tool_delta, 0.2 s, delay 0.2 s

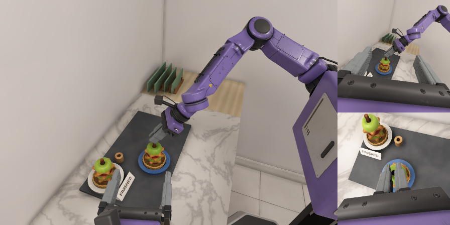R -26 551 519, -62 78 -8, -13 0 99, 11. L -36 377 239, 7 7 100, 100 -6 -6, 94. Camera 709, 3 64 77, 100 -5 0

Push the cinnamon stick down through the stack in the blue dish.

R485500518500500500498 L500500500
